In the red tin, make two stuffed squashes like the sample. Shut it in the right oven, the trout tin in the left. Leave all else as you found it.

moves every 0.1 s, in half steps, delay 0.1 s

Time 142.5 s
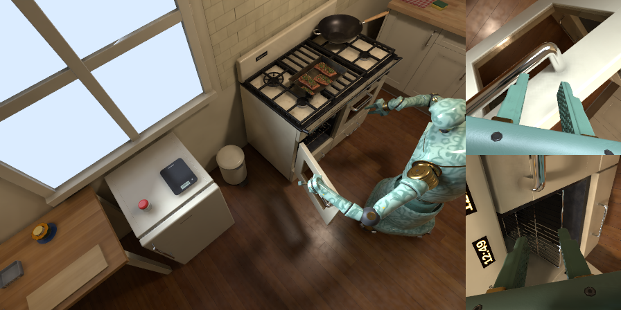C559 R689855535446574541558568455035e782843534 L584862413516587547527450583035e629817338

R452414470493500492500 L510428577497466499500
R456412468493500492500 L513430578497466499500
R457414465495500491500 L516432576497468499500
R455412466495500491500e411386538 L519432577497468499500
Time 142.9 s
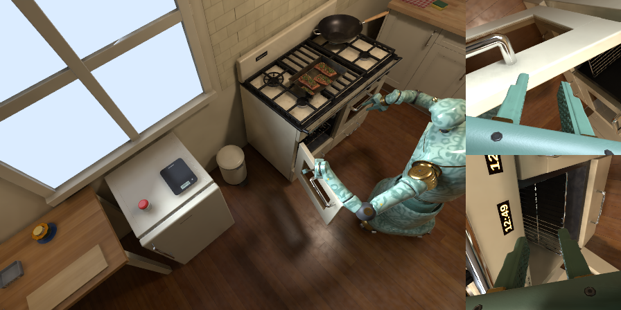C559 R679837528451579538562562452035e757832541 L587847430505588547505453588035e624815346

R454412469492500491500e422376529 L522432577497466499500
R452414473491500492500e433376516 L524432576497466499500
R445418477491500492500 L526434577496466498500
R439422482491500492500 L526436577496466498500
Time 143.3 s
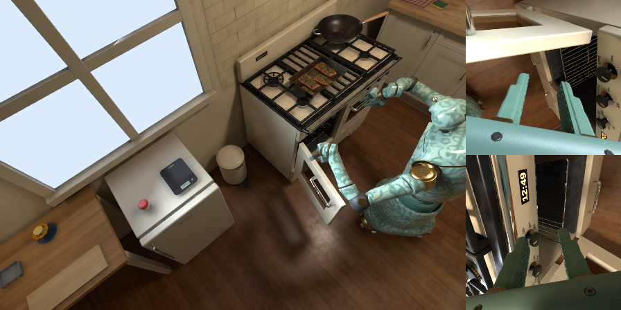C559 R668819522458584534566554448035e741806545 L592833447494590544482456588035e619810359

R429430490491500492500e435422475 L528438576497466499500
R423436499491500492500 L530438575497468499500
R418444506491500492500 L531438577497468499500
R412452512492498491500 L532438579497466499500
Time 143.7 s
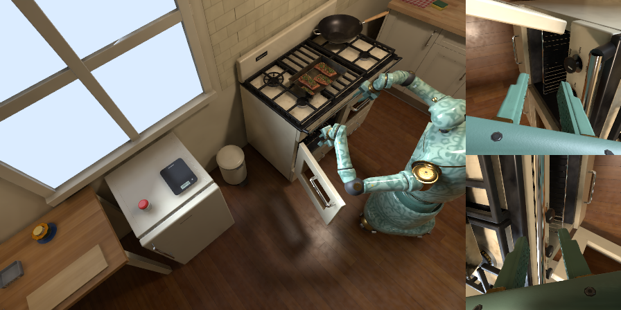C559 R651805522465589528570545444035e726791537 L598819464484591539461458582035e616800377

R411458517492498491500 L534442578497466499500
R415464517492500493500 L534444578497466499500
R449480511496500498500 L535444579497466499500
R484496505 L535444579497468499500
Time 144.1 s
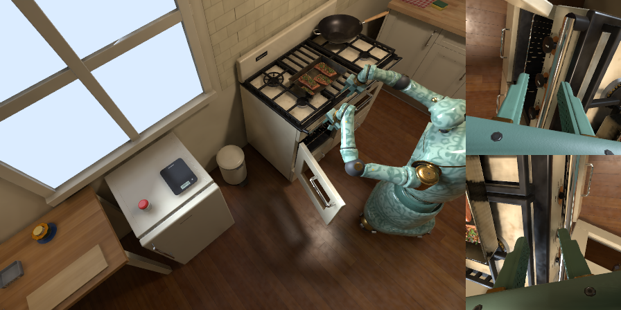C559 R635798525471593523573537443035e711784524 L605807481476592531440461570035e620786398

R499500503501500502500 L537444580498468501500
L534450575498468501500
L522470545498480501500
L508488514
